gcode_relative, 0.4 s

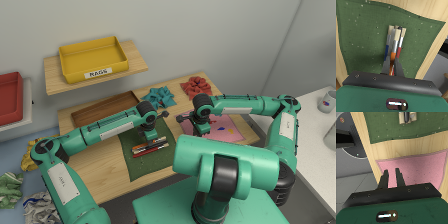R 433 -206 86, 1 1 -100, 100 -1 1, 21. L 506 2 56, -1 0 -100, -100 0 1, 12. Base. Camera -68 157 921, 61 -27 -74, -39 -92 1

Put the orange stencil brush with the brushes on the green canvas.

T2 G91 G1 X0.6 Y0.3 Z-8.3 A0.3 B-0.6 C0.0 S0.0
